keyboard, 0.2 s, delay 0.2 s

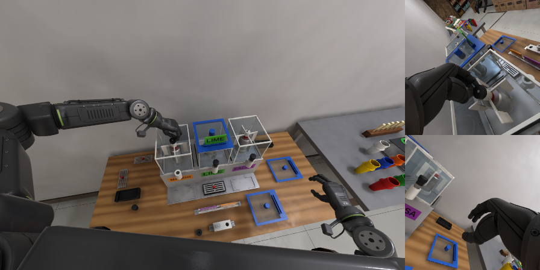R 426 538 173, 3 83 55, 4 -55 83, 31, tips 13 18 105, 20 61 106, 6 61 105, -8 34 55, -18 33 50. L -131 497 370, 0 100 1, -99 0 -16, 0, tips 4 -44 97, 20 -53 106, 5 -51 106, -8 -34 54, -18 -33 49. Base. Head 5 52. Camera 848, 0 79 62, 100 0 0

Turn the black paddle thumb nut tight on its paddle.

R> a37 f17 w13 k4 q7 z8 L> r1 z35 thumb 2 6 0 index 0 -4 0 middle 0 -4 0
